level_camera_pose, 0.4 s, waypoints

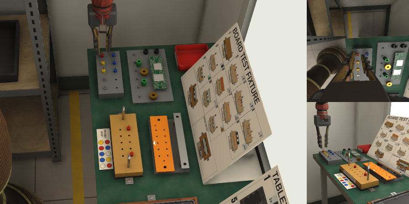R -88 1309 1208, 0 100 -1, 99 0 12, 22. Camera 1386, 5 80 60, 100 -7 0
R478827552500600499599500512022

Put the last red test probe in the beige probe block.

R478834552500600499599500512022
